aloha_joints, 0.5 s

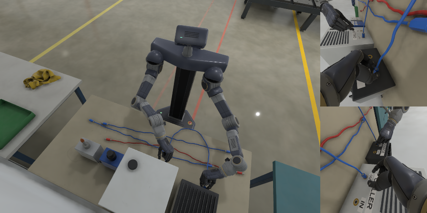R joints -2 68 -43 66 44 -66 -52, 652 88 120, 63 -5 -78, 9 100 0, 15, tips 15 25 125, 15 68 125, 6 43 74, -10 40 66, -22 39 60. L joints 46 68 -48 46 94 -71 -124, 692 359 61, 74 0 -67, 0 100 0, 7, tips 16 -30 124, 16 -61 125, 6 -45 63, -10 -43 55, -22 -42 51. Torso joints 465. Base. Camera 945 148 1058, -55 -19 -81, -37 93 4
[0.809, 1.190, -0.835, 0.811, 1.648, -1.233, -2.165, 0.08, 0.016, -0.030, 0.124, 0.016, -0.061, 0.125, 0.006, -0.045, 0.063, -0.010, -0.043, 0.055, -0.022, -0.042, 0.051, -0.032, 1.189, -0.753, 1.151, 0.776, -1.151, -0.902, 0.16, 0.015, 0.025, 0.125, 0.015, 0.068, 0.125, 0.006, 0.043, 0.074, -0.010, 0.040, 0.066, -0.022, 0.039, 0.060, 0.465, 0.000, 0.000, 0.000]

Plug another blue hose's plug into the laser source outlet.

[0.855, 1.202, -0.844, 0.918, 1.613, -1.247, -2.020, 0.17, 0.015, -0.024, 0.124, 0.015, -0.067, 0.125, 0.006, -0.043, 0.072, -0.010, -0.041, 0.063, -0.021, -0.040, 0.057, 0.082, 1.148, -0.728, 1.371, 0.661, -1.369, -0.616, 0.16, 0.015, 0.025, 0.125, 0.015, 0.068, 0.125, 0.006, 0.044, 0.073, -0.010, 0.040, 0.066, -0.021, 0.039, 0.059, 0.465, 0.000, 0.000, -0.001]
